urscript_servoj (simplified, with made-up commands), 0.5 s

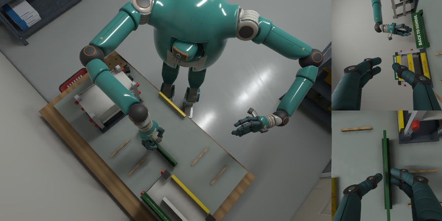R joints 96 50 -75 85 -86 67 -90, 576 -70 106, 21 30 -93, 82 -57 0, 17, tips 0 -18 145, 12 16 146, -12 16 146. L joints 28 82 -36 101 -154 -49 -144, 483 257 197, 44 -86 24, 34 -9 -94, 24, tips 0 21 146, 12 -20 147, -12 -20 147. Torso joints 473. Base. Camera 773 -6 1092, -34 -5 -94, -17 98 1
right: servoj([1.6709, 0.8651, -1.3033, 1.4784, -1.4952, 1.1714, -1.5634])
right: rq_move(221)
right: set_thumb([0.000, -0.018, 0.145])
right: set_index([0.012, 0.016, 0.146])
right: set_middle([-0.012, 0.016, 0.146])
left: servoj([0.4909, 1.4256, -0.6236, 1.7595, -2.6959, -0.8568, -2.5078])
left: rq_move(207)
left: set_thumb([0.000, 0.021, 0.146])
left: set_index([0.012, -0.020, 0.147])
left: set_middle([-0.012, -0.020, 0.147])
set_torso([0.473])
set_base([0.000, 0.000, 0.0000])

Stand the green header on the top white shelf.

right: servoj([1.6315, 0.8481, -1.3163, 1.4785, -1.5315, 1.1217, -1.5569])
right: rq_move(215)
right: set_thumb([0.000, -0.019, 0.145])
right: set_index([0.012, 0.018, 0.146])
right: set_middle([-0.012, 0.018, 0.146])
left: set_index([0.012, -0.019, 0.147])
